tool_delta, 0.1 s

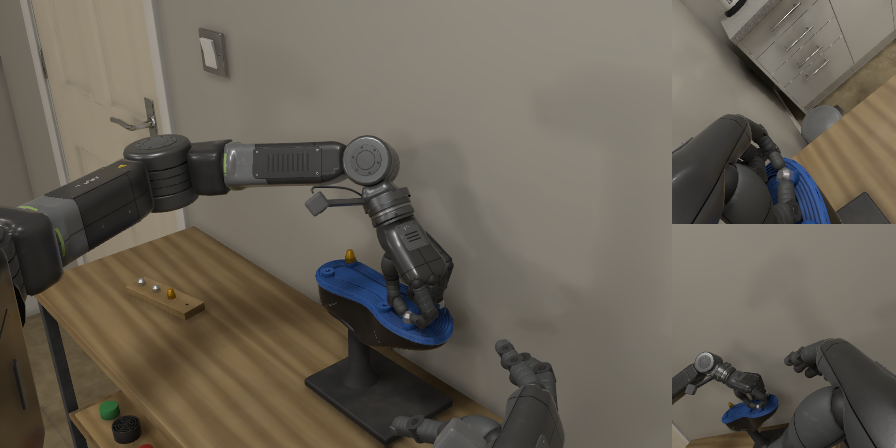R 82 429 561, -44 22 87, 84 -25 48, 96, tips 15 -12 123, 21 106 124, 4 106 125, -13 107 122, -28 104 102. L 69 581 912, -1 100 1, -54 -1 84, 4, tips 18 -34 106, 18 -61 107, 7 -45 63, -10 -42 56, -22 -42 51. Base. Camera 785, -2 43 90, 100 6 0

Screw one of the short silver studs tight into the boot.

R500500500500500500500 L500498500501500543496t500494497i501506498m500500500r500500500l500500500 B500500500
